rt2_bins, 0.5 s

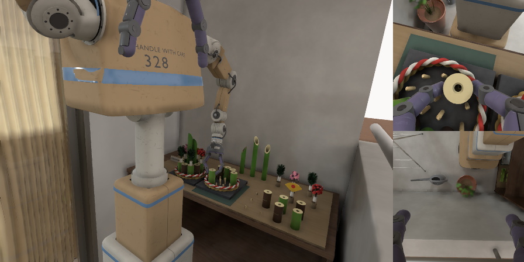R 324 -249 596, 0 0 -100, 0 100 0, 126, tips 0 -74 146, 0 74 147. L 12 423 102, 17 -43 -89, -95 -32 -2, 29, tips 0 23 146, 0 -23 146. Base. Camera 533 -480 560, -56 80 -23, 81 59 5

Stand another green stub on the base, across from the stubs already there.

0 128 128 128 128 128 128 0 128 128 128 128 128 128 128 128 122 128 128 128 190 128 136 130 128 117 131 128 128 128
